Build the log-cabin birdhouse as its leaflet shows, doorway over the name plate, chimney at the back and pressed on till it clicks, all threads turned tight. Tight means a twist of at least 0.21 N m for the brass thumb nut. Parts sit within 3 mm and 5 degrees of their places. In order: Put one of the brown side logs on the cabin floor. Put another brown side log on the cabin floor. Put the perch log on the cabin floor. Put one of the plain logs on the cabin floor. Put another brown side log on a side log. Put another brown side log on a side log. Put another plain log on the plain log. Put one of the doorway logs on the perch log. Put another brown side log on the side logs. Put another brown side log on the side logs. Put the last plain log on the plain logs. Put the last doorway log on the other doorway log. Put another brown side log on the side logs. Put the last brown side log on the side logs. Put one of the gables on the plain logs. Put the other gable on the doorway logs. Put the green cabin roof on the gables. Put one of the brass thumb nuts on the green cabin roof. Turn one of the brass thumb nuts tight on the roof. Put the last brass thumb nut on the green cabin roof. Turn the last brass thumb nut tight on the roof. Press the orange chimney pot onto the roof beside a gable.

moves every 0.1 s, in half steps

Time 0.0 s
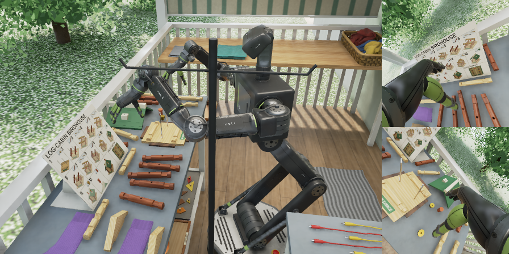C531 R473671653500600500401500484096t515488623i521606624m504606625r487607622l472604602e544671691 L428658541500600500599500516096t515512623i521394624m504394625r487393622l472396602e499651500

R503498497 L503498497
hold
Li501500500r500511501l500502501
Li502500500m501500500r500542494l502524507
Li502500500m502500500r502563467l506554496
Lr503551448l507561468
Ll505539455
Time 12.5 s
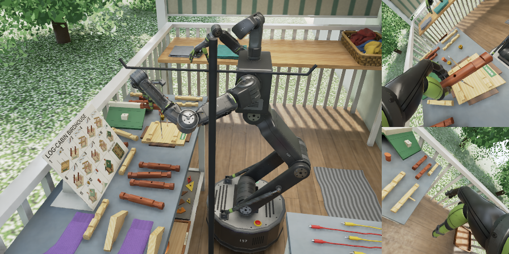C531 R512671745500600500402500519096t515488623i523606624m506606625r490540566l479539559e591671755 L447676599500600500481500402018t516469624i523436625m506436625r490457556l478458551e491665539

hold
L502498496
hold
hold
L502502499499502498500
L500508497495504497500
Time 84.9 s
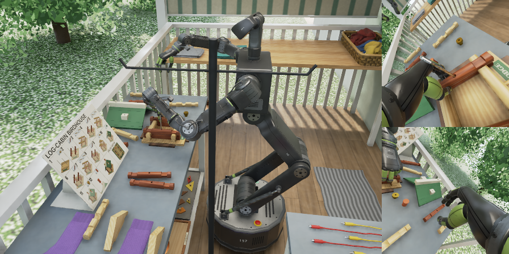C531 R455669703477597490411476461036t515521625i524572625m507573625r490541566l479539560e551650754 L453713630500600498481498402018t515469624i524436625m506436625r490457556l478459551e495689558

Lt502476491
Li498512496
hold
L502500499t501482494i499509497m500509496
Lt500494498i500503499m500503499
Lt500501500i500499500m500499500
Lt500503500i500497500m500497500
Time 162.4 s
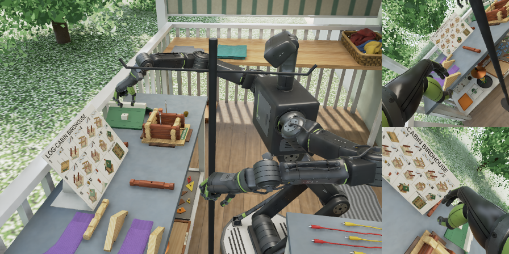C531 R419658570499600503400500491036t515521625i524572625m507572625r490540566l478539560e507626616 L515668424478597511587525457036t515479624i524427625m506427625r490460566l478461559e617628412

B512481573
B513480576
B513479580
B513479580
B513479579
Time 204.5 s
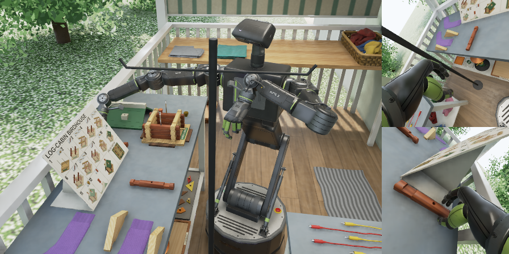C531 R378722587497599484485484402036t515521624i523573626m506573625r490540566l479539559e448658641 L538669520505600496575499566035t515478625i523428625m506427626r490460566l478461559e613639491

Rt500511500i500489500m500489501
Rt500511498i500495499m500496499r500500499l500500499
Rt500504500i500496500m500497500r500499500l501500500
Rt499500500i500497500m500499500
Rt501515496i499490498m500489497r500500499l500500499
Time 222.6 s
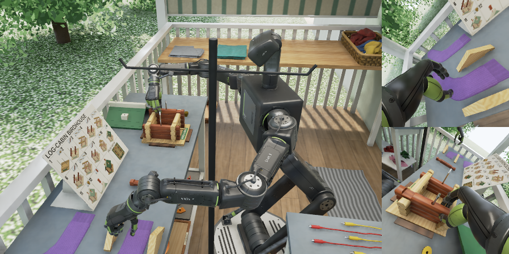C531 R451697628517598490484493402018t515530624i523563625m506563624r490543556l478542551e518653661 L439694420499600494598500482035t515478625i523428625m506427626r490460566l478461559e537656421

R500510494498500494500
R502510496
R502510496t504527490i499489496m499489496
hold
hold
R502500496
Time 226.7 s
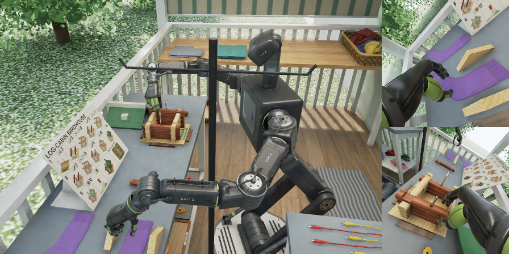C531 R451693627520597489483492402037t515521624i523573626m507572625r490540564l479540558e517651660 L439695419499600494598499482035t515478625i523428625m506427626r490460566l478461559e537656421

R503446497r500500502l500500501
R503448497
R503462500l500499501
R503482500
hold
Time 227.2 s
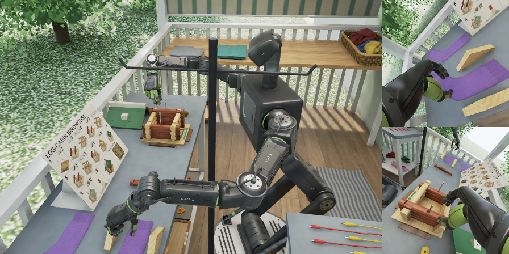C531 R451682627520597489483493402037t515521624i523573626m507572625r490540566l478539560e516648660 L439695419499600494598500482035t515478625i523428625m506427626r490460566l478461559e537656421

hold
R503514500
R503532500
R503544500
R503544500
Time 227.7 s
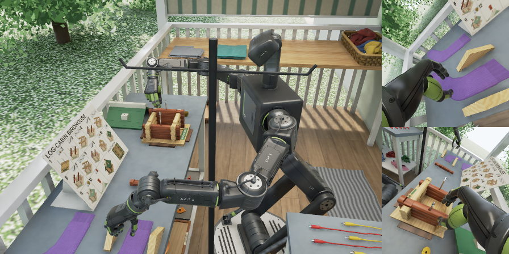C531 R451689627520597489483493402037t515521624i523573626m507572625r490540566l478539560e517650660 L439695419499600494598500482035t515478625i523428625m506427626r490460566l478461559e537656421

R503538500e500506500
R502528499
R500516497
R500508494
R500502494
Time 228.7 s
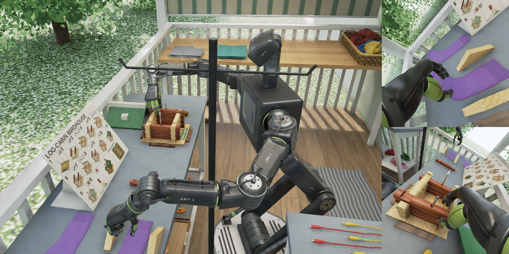C531 R451697626520597489483492402037t515520624i523573626m507572625r490540566l478539560e517652660 L439695419499600494598500482035t515478625i523428625m506427626r490460566l478461559e537656421

hold
hold
R502498499
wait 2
Rt500502501
R502498496
R500500494
R500502494
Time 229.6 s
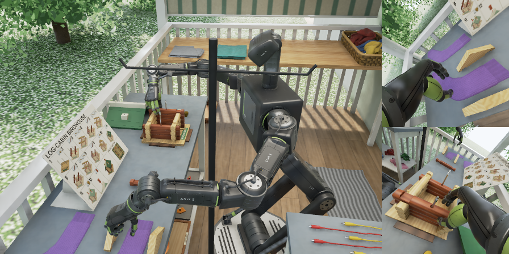C531 R451697625520597489483493402038t515519625i523573626m507572625r490540566l478539560e516653660 L439695419499600494598500482035t515478625i523428625m506427626r490460566l478461559e537656421

R502500496t500504499
Rt500505499
hold
Rt500506499
hold
R503496497t500507499
R503494497
R502492496
R502490496t501507499
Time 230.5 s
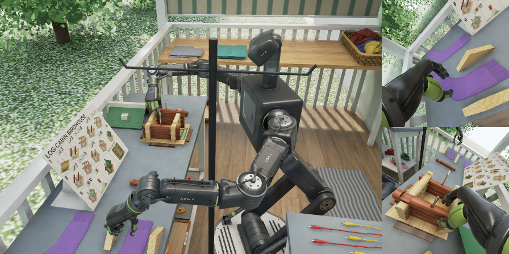C531 R451698625520597489483493402038t514519625i523573626m507572625r490540566l478539560e517653660 L439695420499600494598499482035t515478625i523428625m506427626r490460566l478461559e537656421

Rt501508498
R500492497
R502492499
R503494500t501508499
R503496503t501508499
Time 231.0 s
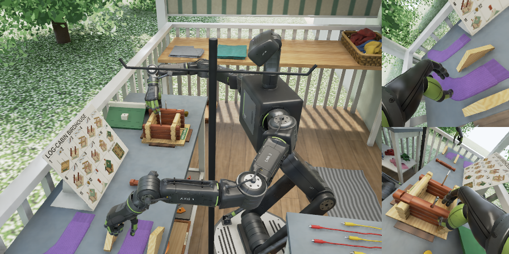C531 R451697626520597489483493402036t515521624i523573626m507572625r490540566l478539560e517652660 L439695420499600494598499482035t515478625i523428625m506427626r490460566l478461559e537656421

hold
R503496500t501506499
Rt501505499
hold
Rt501504500
Rt500501500i500493500m500495500
R503496503t500499500
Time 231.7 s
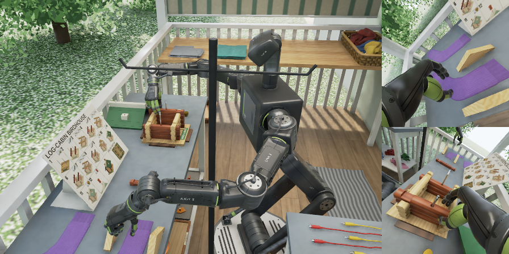C531 R451697626520597489483492402033t515523624i523571626m507571625r490540566l478539560e517652660 L439695420499600494598499482035t515478625i523428625m506427626r490460566l478461559e537656421

R504496507t500499500i500493499m500495500
Ri500495499m500495500
Ri500499500m500497500
Rt501511498i500495499m500496498r500500499l501500499
Rt500504500i500498500m500498500r500500501l501500500
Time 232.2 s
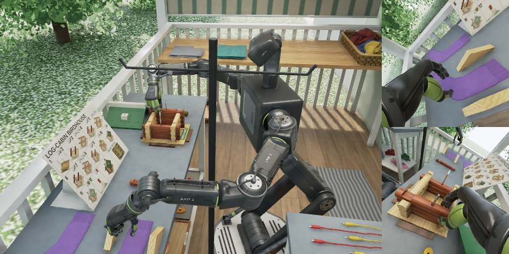C531 R451697627520597489483492402024t515524624i523563625m507564625r490540566l479539560e517652660 L439695419499600494598500482035t515478625i523428625m506427626r490460566l478461559e537656421

Rt500504500i500499500r500500501
Rt501510498i499494498m499495498r500500499l500500499
R503500500t503527491i498486495m499487494r500500497l500500498
R503502500t504538483i497480492m499481491l501500497
R503502500500502500500t504536484i497482493m499483492r500500497
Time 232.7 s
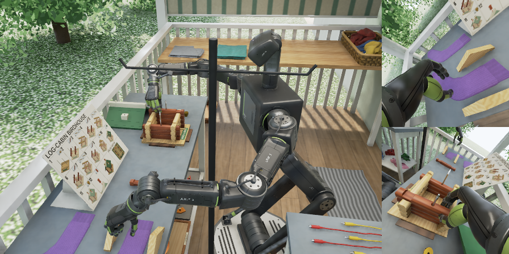C531 R451697627520597489483492402018t515529624i523562625m506562624r490540564l479539558e517652660 L439695419499600494598500482035t515478625i523428625m506427626r490460566l478461559e537656421

R501500502i497481493m499482492r500500497l501500497
R503500503500502500500t503532487i498482494m499484493r500500497
R503500503500504500500t503527489i498484494m499485493r500500497l500500498
R503502503500504500500t502523492i498487496m499488495r500500497l500500498
R503502503t502518494i498490496m499490496l500500498
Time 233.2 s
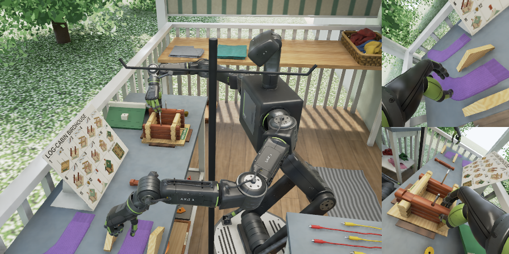C531 R451697628520597488480492402018t515529624i523562625m506562625r491540560l479539554e518652661 L439695419499600494598500482035t515478625i523428625m506427626r490460566l478461559e537656421

R503502503501502502500t502515496i499491497m500492497r500501498l500501498
Rt501512497i500492498m499493498
Rm499493497r499501498l500501499
Rr499501499l500501499
R503500503t502514496
R503494500t502515496i498492497m500492497r500502499l500501499
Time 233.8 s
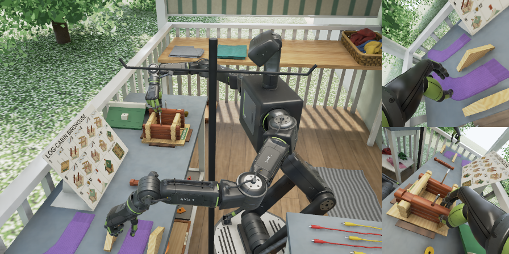C531 R451697628519598489480493402019t515528624i524561626m506562625r490541557l479541552e518652661 L439695419499600494598500482035t515478625i523428625m506427626r490460566l478461559e537656421

R502488499499500498500t502517495i498491497m500491497l500501499
R500486497499498496500t502518495i498490497
R499490496498498494500
R500496494498498494500
R502498499499500496500i499491497
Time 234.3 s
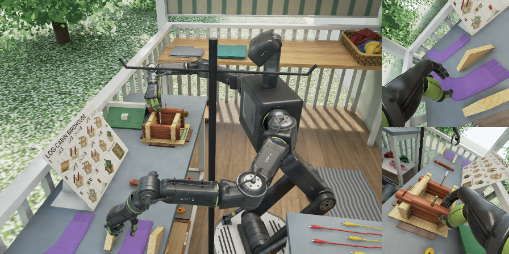C531 R451695627523597488480492402019t515527624i523561626m507562625r490543556l478542551e516652659 L439695419499600494598499482035t515478625i523428625m506427626r490460566l478461559e537656421

R502498499500500497500t502517495i499492497m499493497
Rt502516496
Rt502515496
hold
hold
R503500500
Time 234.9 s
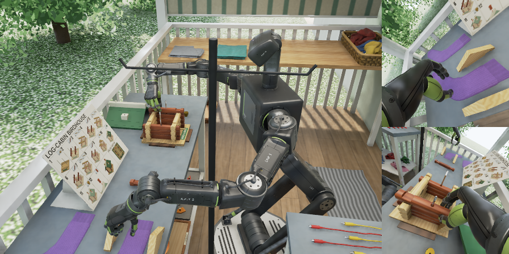C531 R451695627524596488480492402019t515527624i524561625m506562625r490543556l478542551e515652659 L439695419499600494598500482035t515478625i523428625m506427626r490460566l478461559e537656421

R503502500499500498500t502517495
hold
R502502499
R502502499
R502504499
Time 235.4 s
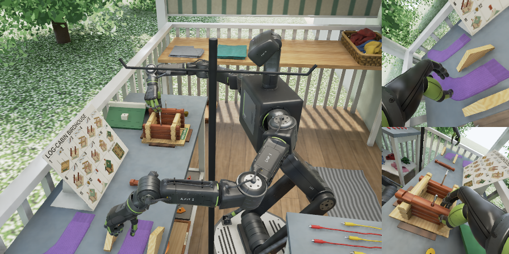C531 R451696627525596487480492402019t515527624i524561625m506562625r490543556l478542551e515653659 L439695419499600494598499482035t515478625i523428625m506427626r490460566l478461559e537656421

R503504500501500502500
R503504500
R503504500
Rt502518495i498491497m500492497
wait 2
Rt501509498i500495499m500496499
Rt500499500i501500500m499500500
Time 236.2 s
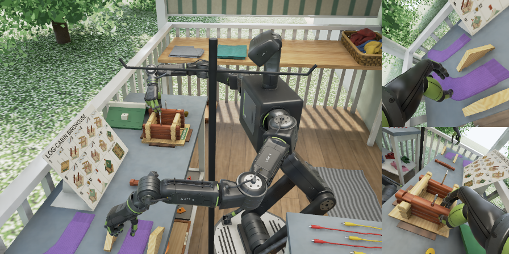C531 R451697627524596488481492402019t515527624i524562625m506562625r490543556l478542551e515653659 L439695419499600494598500482035t515478625i523428625m506427626r490460566l478461559e537656421

Rt500498500i500502500m500502500
Rt500496500i500504500m500504500
Rt500493500i500510500m500510500r500499502l500499501
Ri500509500r500498504l501497503
R504498499500500503500t500498500m500505500r500499503l501498505
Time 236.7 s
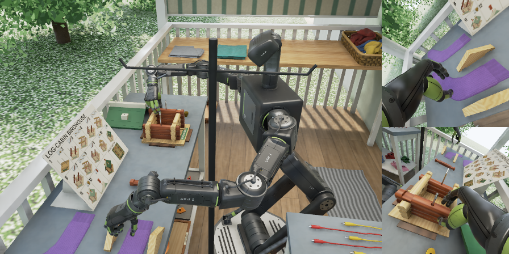C531 R451698627524596488481492402037t515520624i524571625m506572625r490541559l478539553e515653659 L439695419499600494598499482035t515478625i523428625m506427626r490460566l478461559e537656421

Rt500501500r500499506
R502488499500500500500l500500502
R500474500r500499505l500501503
R502456499r500500502
R502436499r500500502l500500503
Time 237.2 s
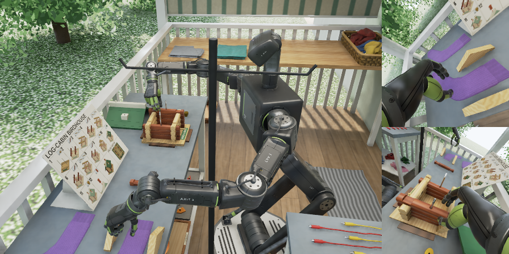C531 R451691627524596488481492402036t515521624i524572625m506572625r490540565l478540558e516652659 L439695419499600494598499482035t515478625i523428625m506427626r490460566l478461559e537656421

R502418490501500502500e494468500
R501404476501498504500e495462494
R499416452501498504500
R498448420503500503500
R497482403504500505500
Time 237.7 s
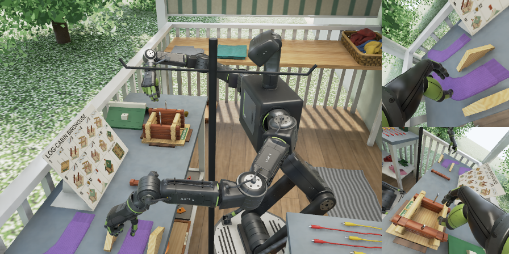C531 R450672614520597490481494402036t515521624i524572625m506572625r490540566l478539559e514644658 L439695419499600494598499482035t515478625i523428625m506427626r490460566l478461559e537656421

R498512398502498506500
R498528395502498506500e483506483
R498534398502500506500e476504478
R497536400501500507500e474508475
R498538398501500507500
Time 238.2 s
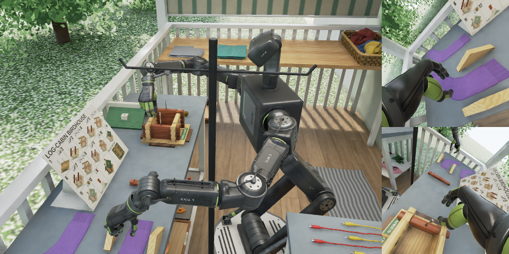C531 R449681586515599493483496402036t515521624i524572625m506572625r490540566l478539559e508646652 L439695419499600494598499482035t515478625i523428625m506427626r490460566l478461559e537656421

R498538398504500507500
R497538400504500507500
R497536400502500509500
R497536400502500509500e461504447
R499538399504498507500e461502438
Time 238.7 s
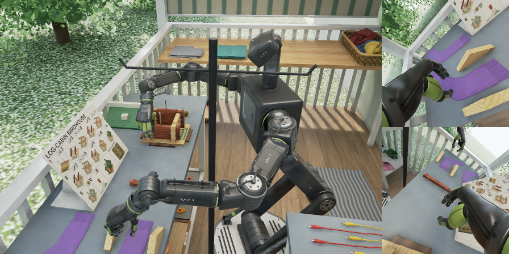C531 R447692557508600497483498401036t515521624i524572625m506572625r490540566l478539559e498649640 L439695419500600494598499482035t515478625i523428625m506427626r490460566l478461559e537656421

R497536400504498507500e463506434
R496536402501500507500
R496536402501500507500
R496536402502500506500
R496536402502500506500e475512411
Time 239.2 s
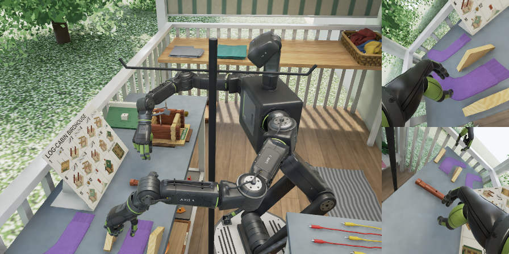C531 R446702529503600499484500401036t515521624i524572625m506572625r490540566l478539559e488652619 L439695419499600494598500482035t515478625i523428625m506427626r490460566l478461559e537656421

R496536405502500506500e480510407
R496532412e488512414
R497530424501500504500
R499520443
R500510466
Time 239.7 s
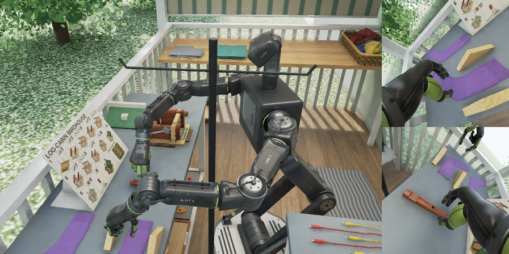C531 R445710508500600501485501401036t515521624i524572625m506572625r490540566l478539559e485655598 L439695419499600494598500482035t515478625i523428625m506427626r490460566l478461559e538656421

R500504487
hold
hold
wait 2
R503496503
R502496506
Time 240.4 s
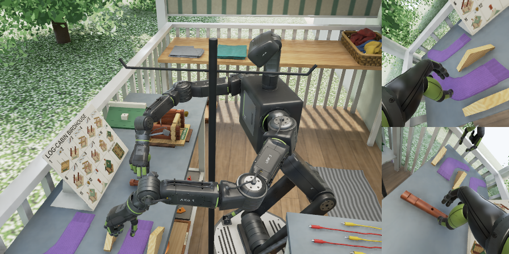C531 R445711507500600501484501401036t515521624i524572625m506572625r490540566l478539559e485656596 L439695419499600494598500482035t515478625i523428625m506427626r490460566l478461559e538656421

hold
hold
hold
R491510502
R483522504
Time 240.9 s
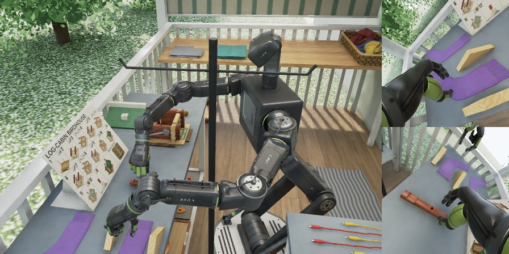C531 R444711507500600501484501401036t515521624i524572625m506572625r490540566l478539559e486656595 L439695419499600494598500482035t515478625i523428625m506427626r490460566l478461559e538656421

R488528505498498501500
R495528504
R503530503
R503530503
R503524503
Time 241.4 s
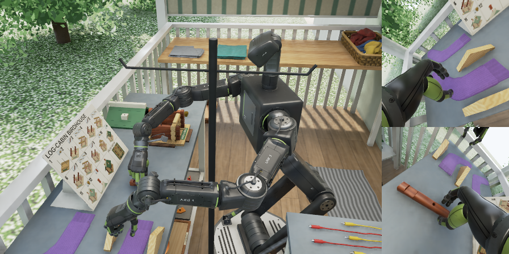C531 R442720508500600500485500401036t515521624i524572625m506572625r490540566l478539559e486662594 L439695419499600494598500482035t515478625i523428625m506427626r490460566l478461559e538656421

R501516502
hold
hold
hold
R503498503
Rt500505500i500494500m500494500
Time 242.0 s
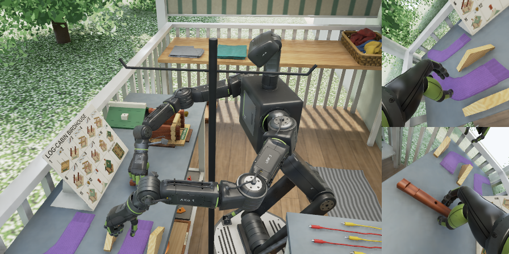C531 R442723508500600500485500401035t515521624i524572625m506572625r490540566l478539559e487664593 L439695419499600494598500482035t515478625i523428625m506427626r490460566l478461559e538656421

Rt500503500i500498500m500499500
Rt501517496i499491498m500492497r500500498l501500499
Rt500504500i500495500m500495500r499500500l501500500
Rm500497501r500500501
Rt500506499i500497499m500498500r500500501
